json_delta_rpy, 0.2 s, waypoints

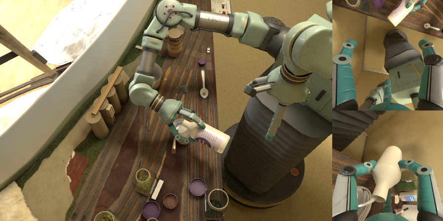R 448 -168 1098, -26 93 -26, 80 36 48, 58, tips 0 -36 146, 31 17 146, -35 20 146. L 365 -5 1358, 0 0 -100, 0 -100 0, 142, tips 0 82 147, 71 -41 147, -71 -41 147. Camera 801 89 2031, -31 -37 -88, -73 69 -3

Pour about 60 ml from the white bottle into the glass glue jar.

{"right": {"position": {"x": -0.2, "y": 0.2, "z": 0.9}, "rotation": {"roll": 0.7, "pitch": 0.3, "yaw": 0.0}, "grip": 0.31, "thumb": {"thumb_x": 0.0, "thumb_y": 26.9, "thumb_z": -10.0}, "index": {"index_x": -30.3, "index_y": -17.4, "index_z": -15.0}, "middle": {"middle_x": 34.6, "middle_y": -19.5, "middle_z": -16.0}}, "left": {"position": {"x": -0.2, "y": 0.0, "z": 0.0}, "rotation": {"roll": -0.1, "pitch": -0.1, "yaw": 0.0}}}
